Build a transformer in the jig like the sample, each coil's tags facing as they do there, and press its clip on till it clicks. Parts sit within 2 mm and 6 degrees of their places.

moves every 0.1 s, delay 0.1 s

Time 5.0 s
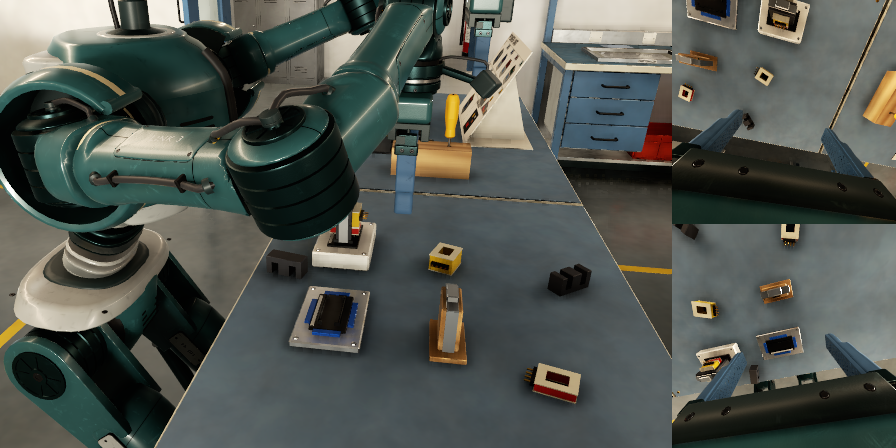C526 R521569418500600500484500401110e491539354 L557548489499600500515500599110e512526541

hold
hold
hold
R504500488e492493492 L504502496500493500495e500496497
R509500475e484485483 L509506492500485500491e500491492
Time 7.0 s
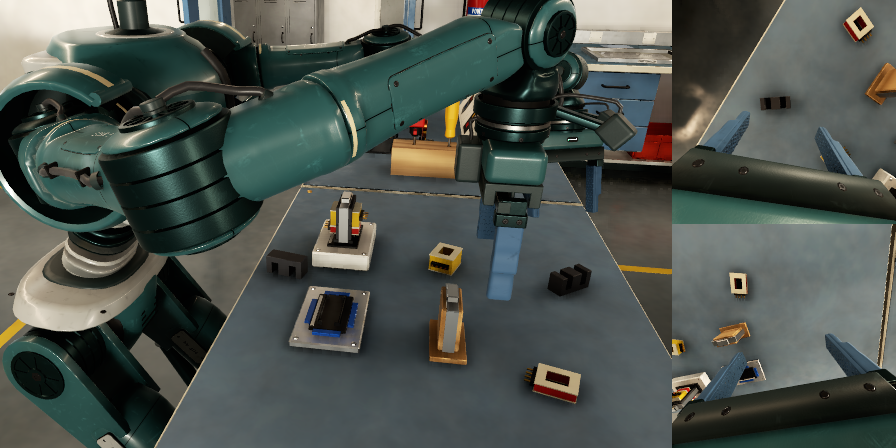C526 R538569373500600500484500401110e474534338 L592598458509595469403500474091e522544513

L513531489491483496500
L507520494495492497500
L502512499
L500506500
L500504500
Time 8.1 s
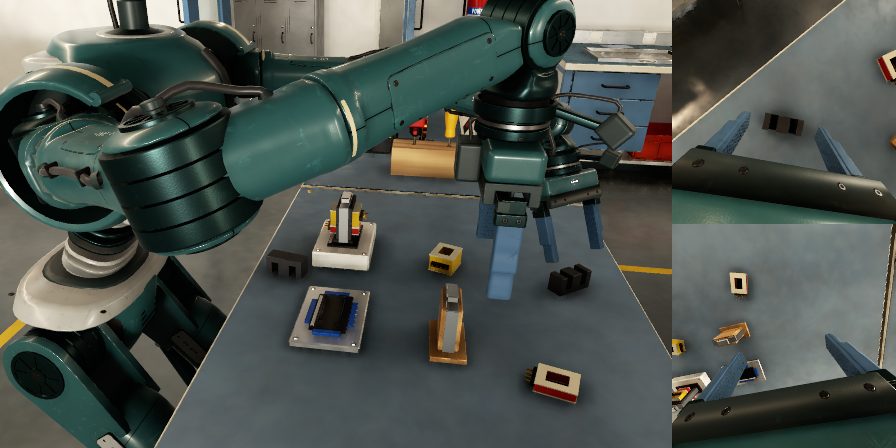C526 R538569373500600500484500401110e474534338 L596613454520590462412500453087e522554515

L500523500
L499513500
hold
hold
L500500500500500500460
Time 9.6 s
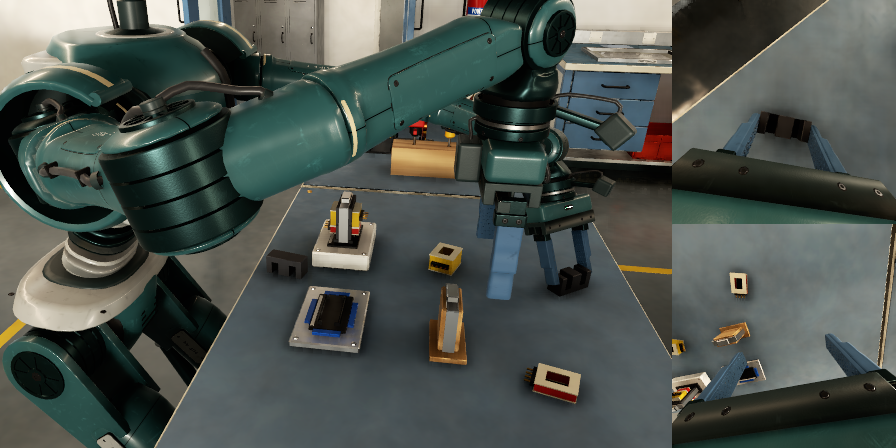C526 R538569373500600500484500401110e474534338 L596623453520590462412500453064e522559514

L483477495500511500500
L466470490500522500500e499479521
L449471486500532500500
L441474484500538500500
L438478483500540500500
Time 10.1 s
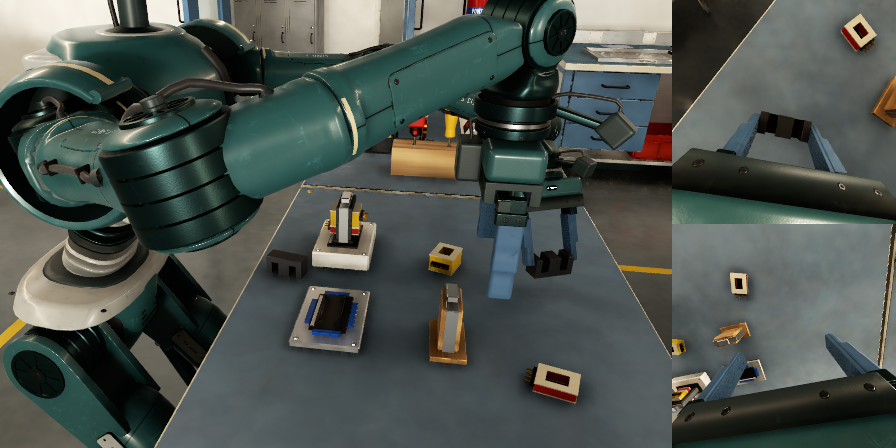C526 R538569373500600500484500401110e474534338 L582612449508590458402501482064e522551522

L437482483500540501500
L437484485500541501500
L437487485500541501500
L438489485500541500500
L439491486500541500500
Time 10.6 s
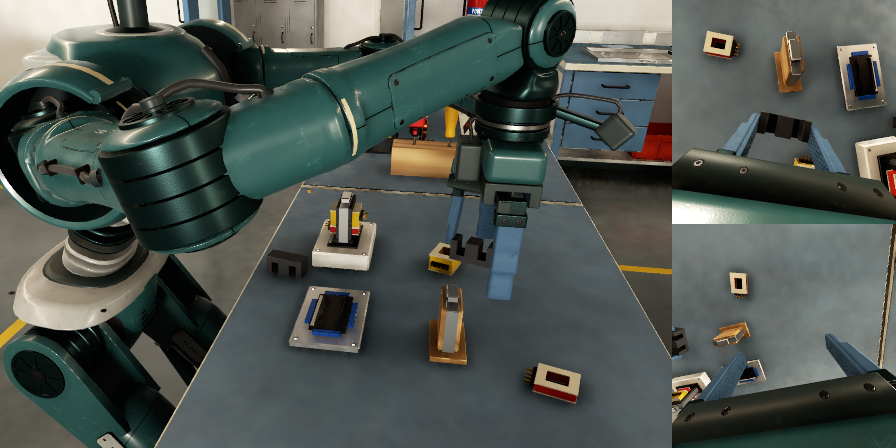C526 R538569373500600500484500401110e474534338 L548603441477590464416500554064e521549525

L439494486500540501500e502497480
L439498486500540501500e502497475
L440502487501540501500
L444510488500539500500
L450519489500535500500
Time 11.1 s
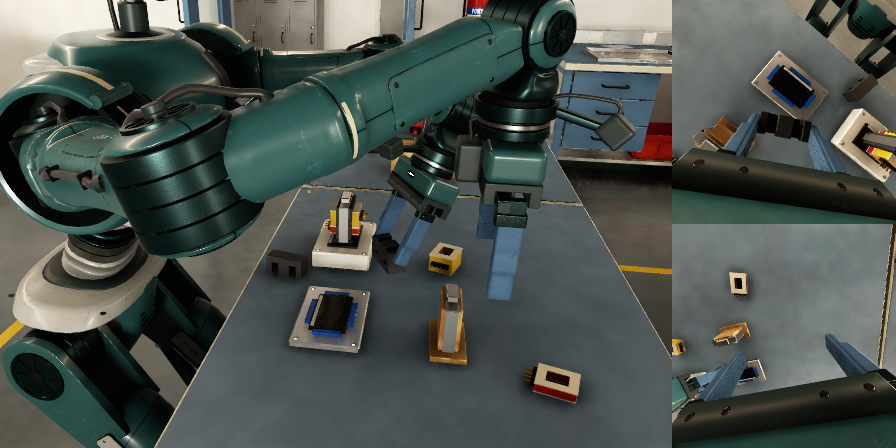C526 R538569373500600500484500401110e474535338 L518600434459590487469500595064e522548513

L466523493500524501500
L482524496500512501500
L494519499500504500500
L499511499
L500506499500500500500
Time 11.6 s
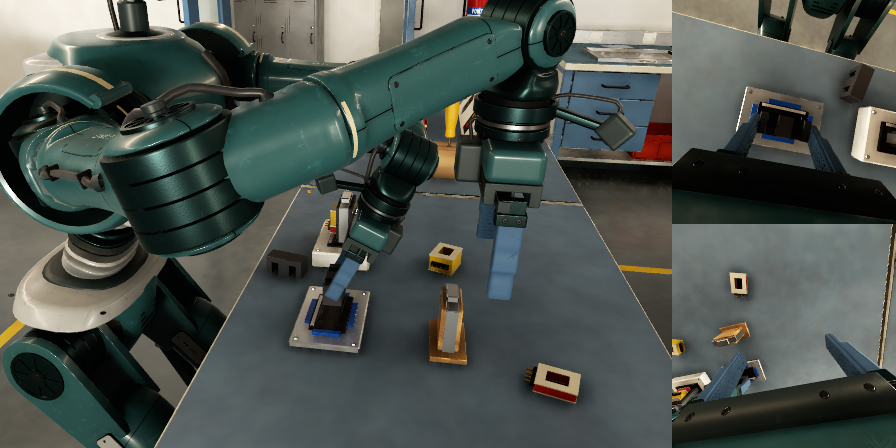C526 R538569373500600500484500401110e474535338 L499612430457590506515500599064e522554502

L500503500
hold
hold
hold
L500500500
L499502500
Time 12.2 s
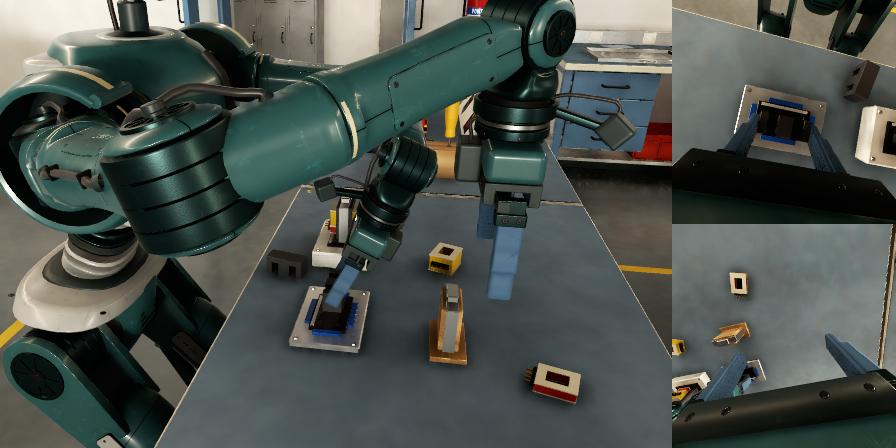C526 R538569373500600500484500401110e474535338 L499614430457590506515500599064e522555502

L498504500
L498504501
L498503501
L498503500500499500500
L499504500
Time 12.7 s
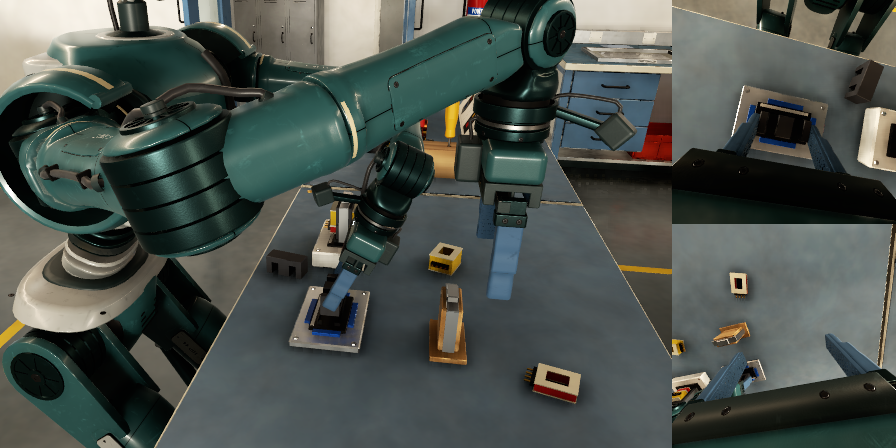C526 R538569373500600500484500401110e474535338 L498616430457590506515500599064e522556502

L499505500
L500505500
L500505500
L500504500
L500502500
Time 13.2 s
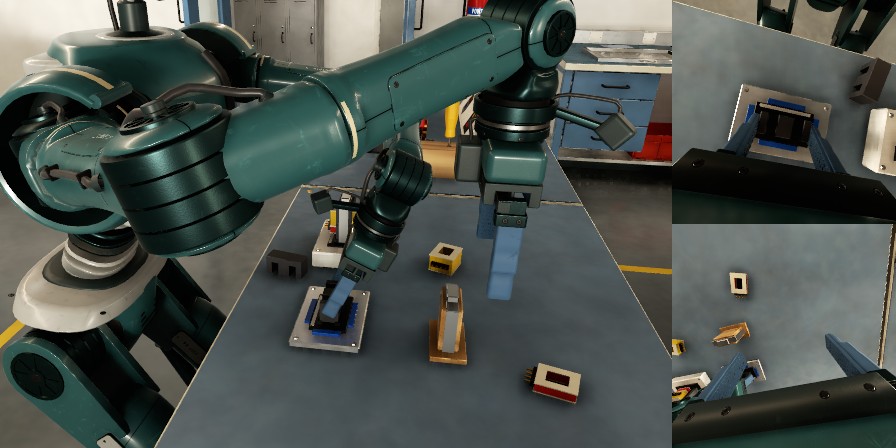C526 R538569373500600500484500401110e474535338 L498619430457590506514500599064e522558502

hold
hold
L500501500500500500514
L500501500500500500513
hold
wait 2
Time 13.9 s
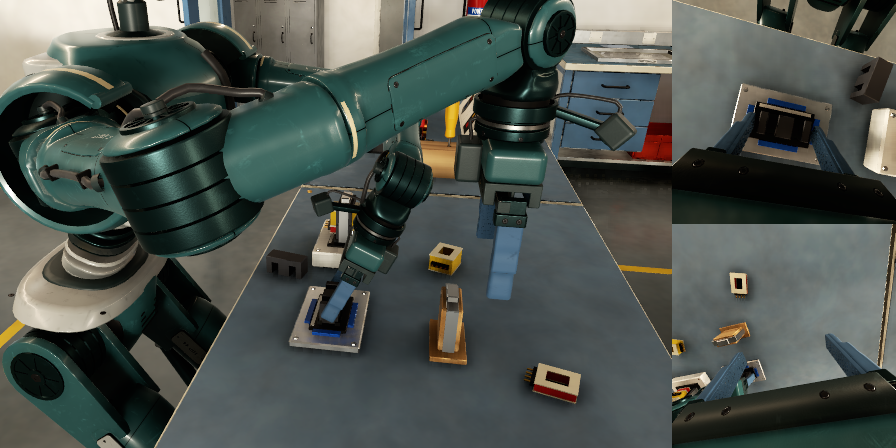C526 R538569373500600500484500401110e474535338 L498619430457590506514500599077e522558502

hold
L500488500
L501477501500499499500
L510476508500493497500
R502501501500501500490 L520481516499486495497e503482527
R511507509500503500500 L533486525500478492500e501481539
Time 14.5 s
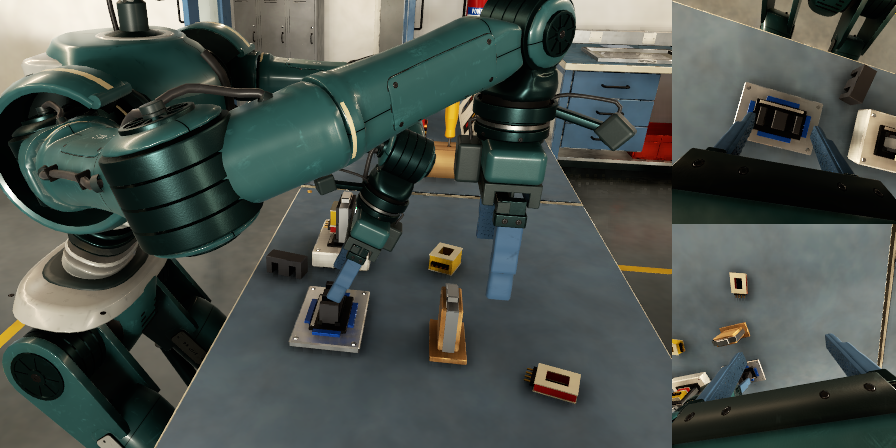C526 R538569373500600500484500401110e474535338 L501611432460591503507500600077e522554505

R520517518500506500482 L542489532501472490500e498482546
R528531525500508500500 L547493536502469489500e494482548
R533542528500510500488 L548495538503468488497
R533549529500510500500 L548497538505467489500
R531552528500509500488 L548499539507467490500
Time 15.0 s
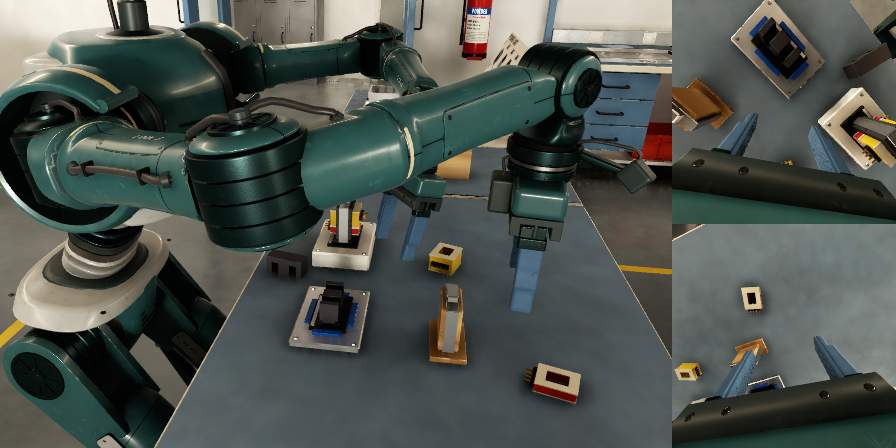C526 R551584384499600500471500404079e485538347 L525606451481598490454501589071e520544528

R529555525500508500500 L547503539508468491500
R526555522500508499500 L544505537508470492500
R519548517501506499500 L534509530507477494500
R511538511501504499500 L523512521506484496497
R505524504 L511512510503492498500
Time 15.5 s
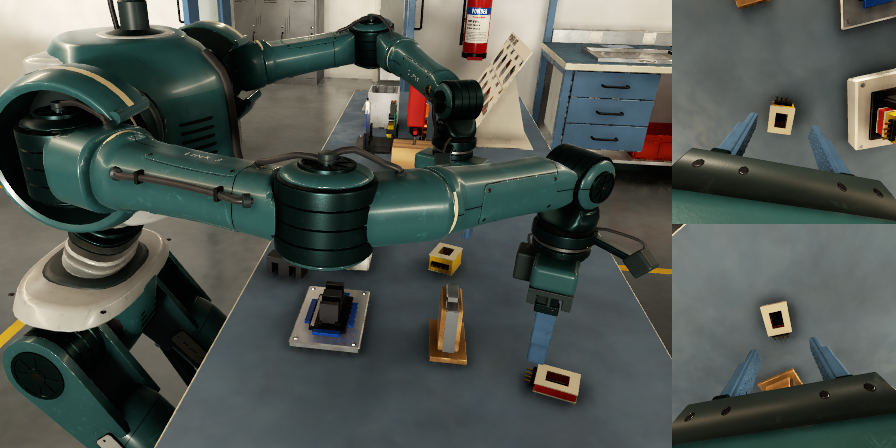C526 R564611396499600500458500409069e497551362 L547609469499600498415500553071e517541539

R502513501 L503510503501498499500
R501506500 L500506500
R500503500 L500503499
hold
L500500500
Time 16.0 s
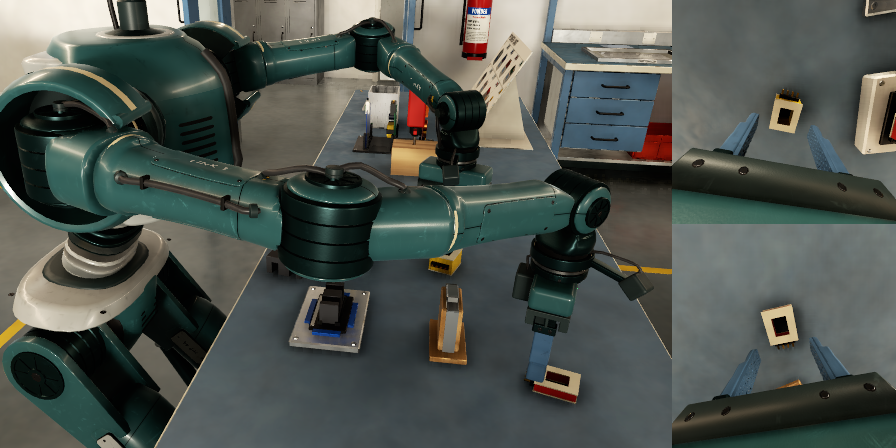C526 R565617397500600501457500410069e498555364 L549613471500600500413500550068e517543538

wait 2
R500508499500500500496
R500517499500500500484
R500519500
R500515500
R500508500
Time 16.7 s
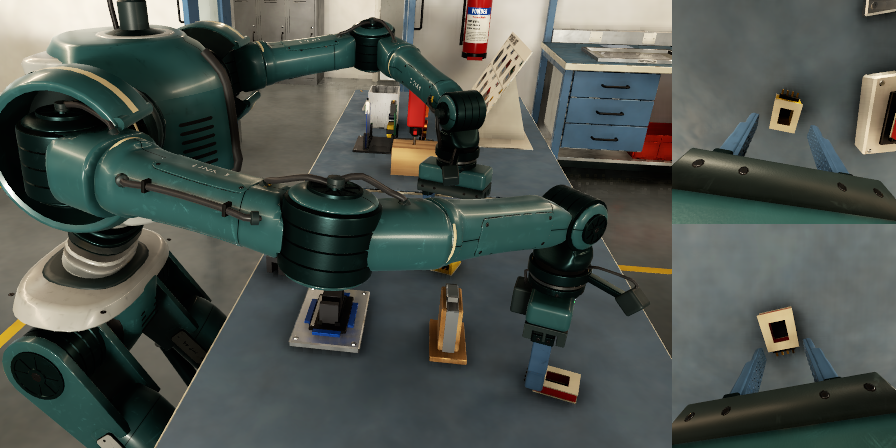C526 R565623396500600501457500410053e498558365 L549613471500600500413500550068e517543539

hold
hold
R500500500500501500460
R500500500500501500460
R500500500500500500460
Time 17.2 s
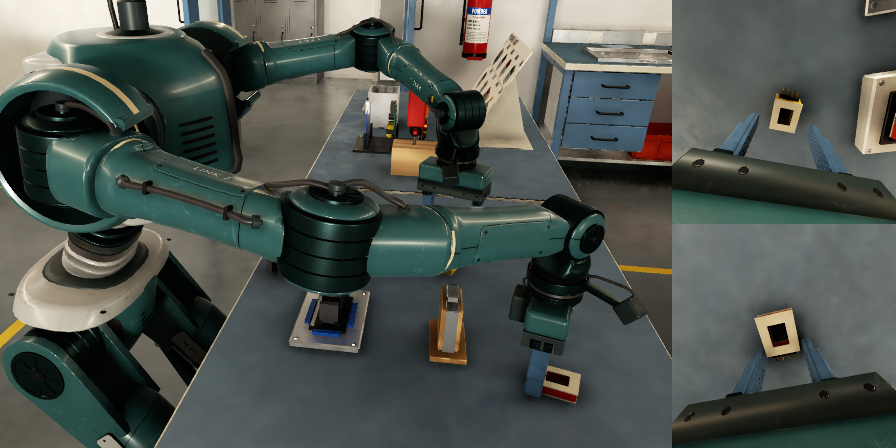C526 R565625396500600500456500410044e498559365 L549613471500600500413500550068e517543539

R500500500500500500490
R500500500500500500490
R500500500500500500490
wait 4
R499484501
R495466502500499500500
R485454507500498500500
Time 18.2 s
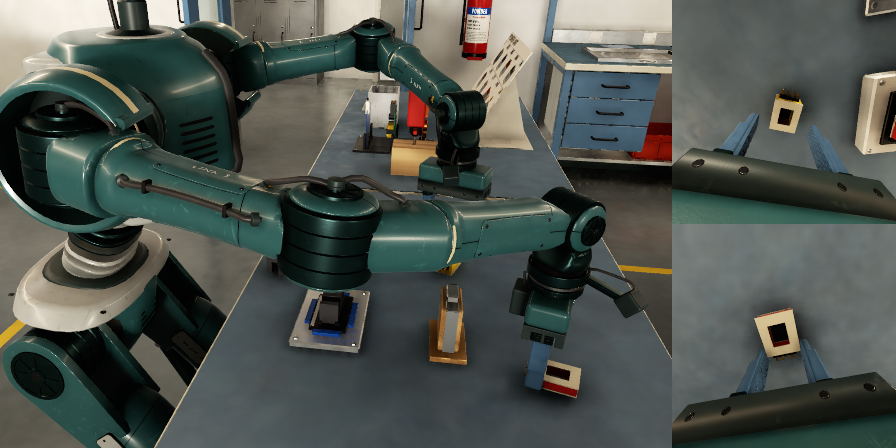C526 R565620397500600501457501410042e498558365 L549613471500600500413500550068e517543539

R474451513500497500500e491472482 Le500500500
R462458518500495500500e487474479
R452469522500494501500
R446480525500494501500
R444487527500494501500
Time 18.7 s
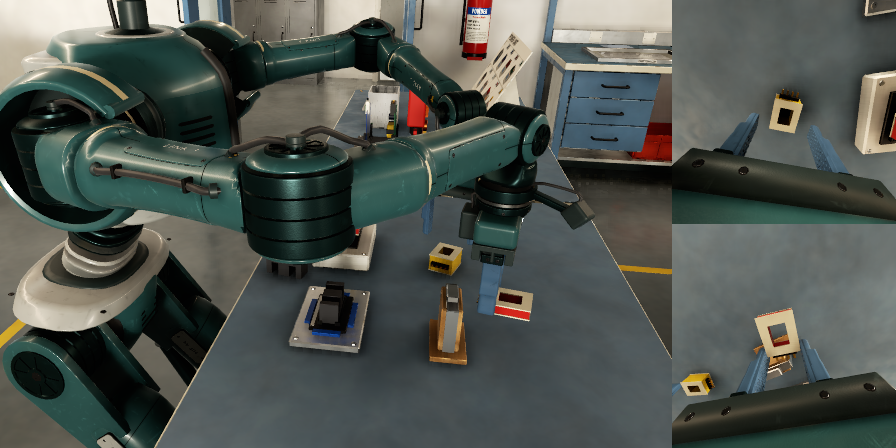C526 R546599406501600500464500407042e492545355 L549613471500600500413500550068e517543539

R443495527500493501500
R442500527500493501500
R442505528500493501500
R443509528500493501500e503501503
R444514527501494501500e506502508
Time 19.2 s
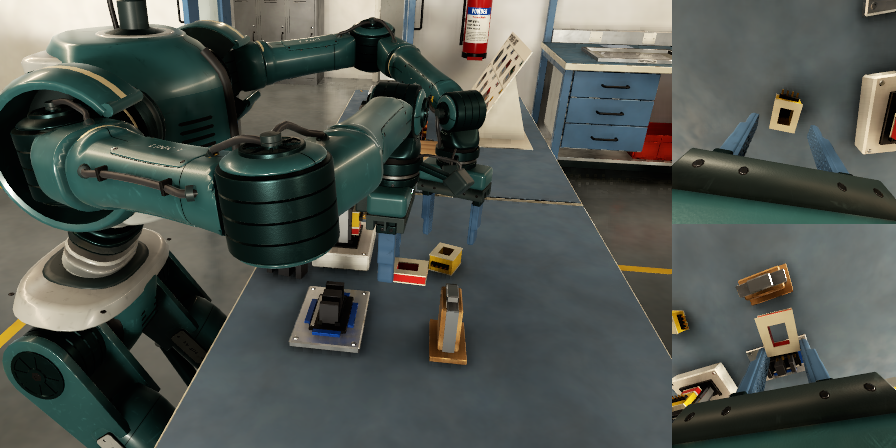C526 R515598420501600499477500403042e488544350 L549613471500600500413500550068e517543539

R447517525501494501500e509503513
R458519520500495501500
R471519514500496501500
R485516507
R495511503
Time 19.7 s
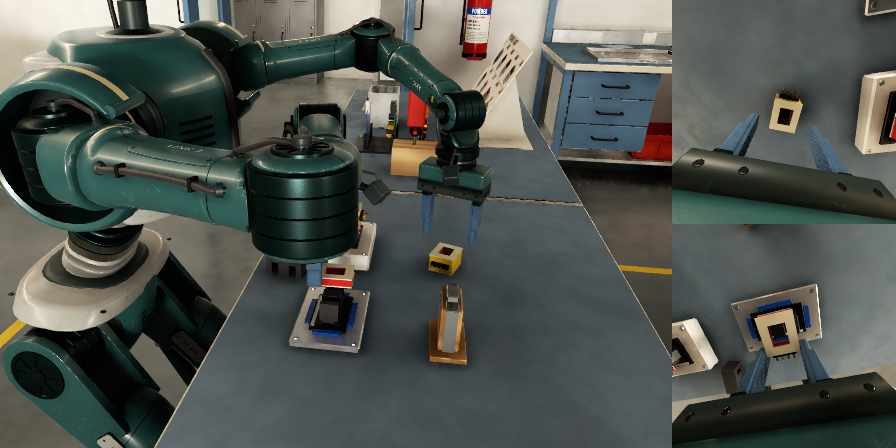C526 R493608431500600499486499401042e493546356 L549613471500600500413500550068e517543539

R499506501
R500503500
hold
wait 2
R500501500
R501503501500501500500
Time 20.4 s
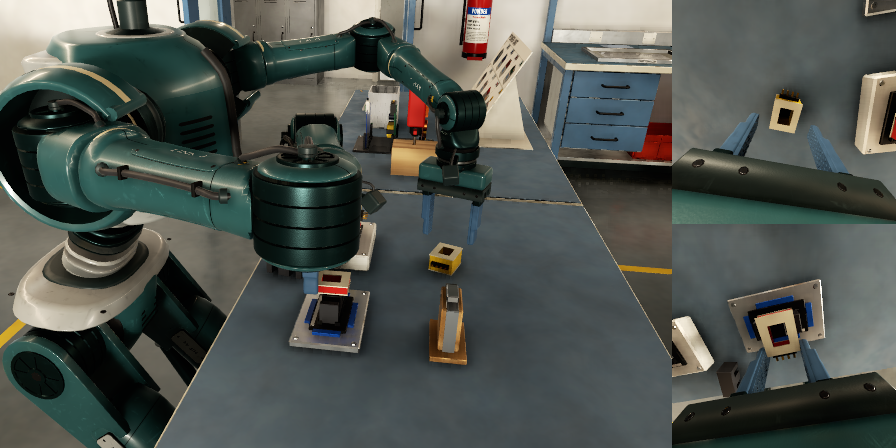C526 R493611431500600500486500401042e493548356 L549613471500600500413500550068e517543539

R501504501
R501505502500502500500
R500505502
R500505501
R500505500
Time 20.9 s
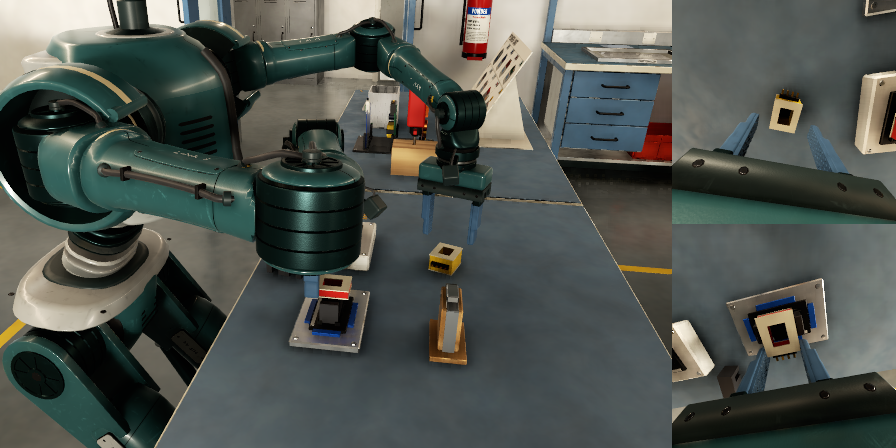C526 R493613432500600500483499401042e494550357 L549613471500600500413500550068e517543539

R500505500
R500504500
R500504500
R500505500
R500505500
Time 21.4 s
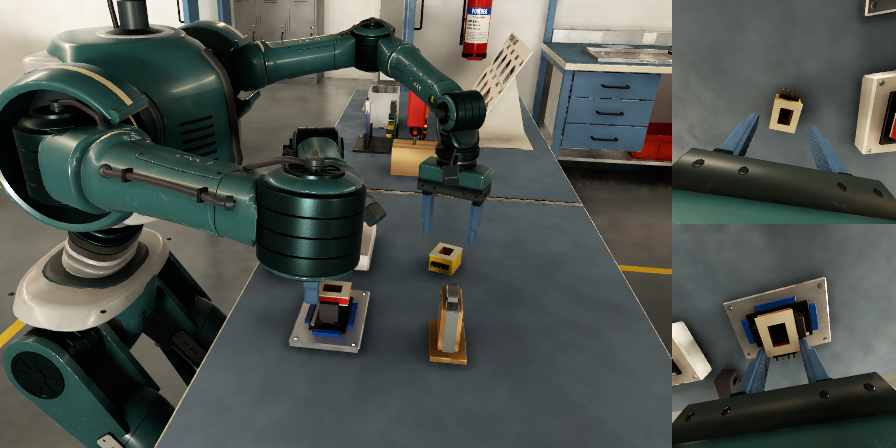C526 R493615432500600500483500401042e494551357 L549613471500600500413500550068e517543539

R500505500
R500505500
R500505500
R500505500
R500504500
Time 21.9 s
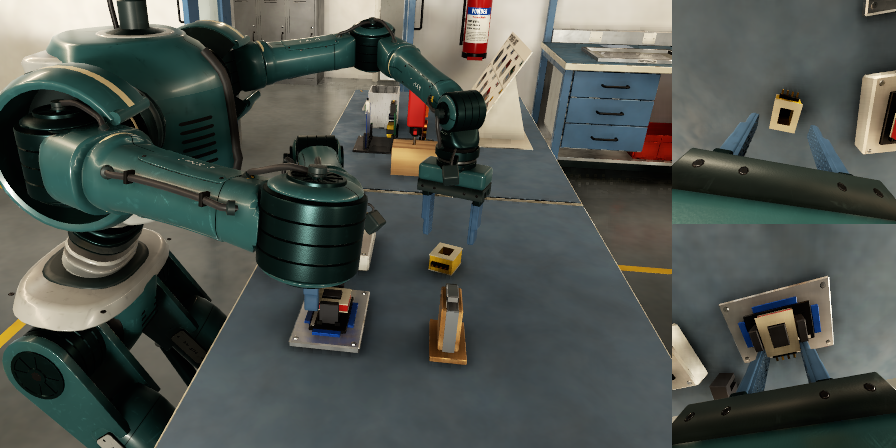C526 R493618432499600500483499401042e494553357 L549613471500600500413500550068e517543539

hold
hold
R500501500500500501514
R500501500500500501513
hold
